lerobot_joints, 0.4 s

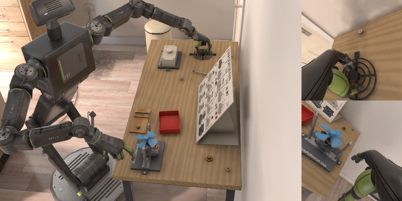R joints 65 56 -63 103 70 -57 12, 543 -212 981, 8 4 -100, 84 54 9, 96, tips 15 -12 123, 23 106 124, 6 106 125, -10 40 66, -22 39 60. L joints 62 91 -88 67 72 -37 49, 361 753 879, 1 0 -100, -56 -83 0, 39, tips 15 -20 124, 24 -73 125, 7 -74 125, -10 -40 66, -22 -39 60. Torso joints 437. Base. Camera 1350 -926 2193, -49 58 -65, 80 60 -7
{"right_j1.pos": 65.5, "right_j2.pos": 56.0, "right_j3.pos": -62.7, "right_j4.pos": 102.6, "right_j5.pos": 70.0, "right_j6.pos": -57.4, "right_j7.pos": 11.5, "right_grip.pos": 100, "right_thumb_x.pos": 14.8, "right_thumb_y.pos": -11.9, "right_thumb_z.pos": 123.0, "right_index_x.pos": 23.2, "right_index_y.pos": 105.8, "right_index_z.pos": 124.3, "right_middle_x.pos": 6.4, "right_middle_y.pos": 106.1, "right_middle_z.pos": 125.2, "right_ring_x.pos": -9.6, "right_ring_y.pos": 40.1, "right_ring_z.pos": 66.2, "right_little_x.pos": -21.6, "right_little_y.pos": 38.8, "right_little_z.pos": 59.7, "left_j1.pos": 61.9, "left_j2.pos": 90.9, "left_j3.pos": -87.8, "left_j4.pos": 66.7, "left_j5.pos": 71.9, "left_j6.pos": -36.5, "left_j7.pos": 48.5, "left_grip.pos": 40, "left_thumb_x.pos": 15.2, "left_thumb_y.pos": -20.0, "left_thumb_z.pos": 123.9, "left_index_x.pos": 23.5, "left_index_y.pos": -73.3, "left_index_z.pos": 125.4, "left_middle_x.pos": 6.6, "left_middle_y.pos": -73.8, "left_middle_z.pos": 125.5, "left_ring_x.pos": -10.1, "left_ring_y.pos": -40.2, "left_ring_z.pos": 65.8, "left_little_x.pos": -21.6, "left_little_y.pos": -38.6, "left_little_z.pos": 59.8, "t1.pos": 436.5, "forward.pos": 0.0, "left.pos": 0.0, "turn_left.pos": 0.0}

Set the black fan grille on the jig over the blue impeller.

{"right_j1.pos": 65.5, "right_j2.pos": 56.0, "right_j3.pos": -62.7, "right_j4.pos": 102.6, "right_j5.pos": 69.9, "right_j6.pos": -57.4, "right_j7.pos": 11.5, "right_grip.pos": 100, "right_thumb_x.pos": 14.8, "right_thumb_y.pos": -12.1, "right_thumb_z.pos": 123.4, "right_index_x.pos": 22.7, "right_index_y.pos": 105.7, "right_index_z.pos": 124.2, "right_middle_x.pos": 6.7, "right_middle_y.pos": 106.7, "right_middle_z.pos": 125.4, "right_ring_x.pos": -9.6, "right_ring_y.pos": 40.0, "right_ring_z.pos": 66.1, "right_little_x.pos": -21.1, "right_little_y.pos": 38.9, "right_little_z.pos": 59.1, "left_j1.pos": 61.9, "left_j2.pos": 90.8, "left_j3.pos": -87.8, "left_j4.pos": 66.7, "left_j5.pos": 71.9, "left_j6.pos": -36.6, "left_j7.pos": 48.5, "left_grip.pos": 29, "left_thumb_x.pos": 15.2, "left_thumb_y.pos": -25.0, "left_thumb_z.pos": 124.9, "left_index_x.pos": 23.5, "left_index_y.pos": -67.3, "left_index_z.pos": 125.5, "left_middle_x.pos": 6.6, "left_middle_y.pos": -67.8, "left_middle_z.pos": 125.5, "left_ring_x.pos": -10.2, "left_ring_y.pos": -40.4, "left_ring_z.pos": 65.1, "left_little_x.pos": -21.3, "left_little_y.pos": -38.6, "left_little_z.pos": 59.9, "t1.pos": 436.5, "forward.pos": 0.0, "left.pos": 0.0, "turn_left.pos": 0.0}
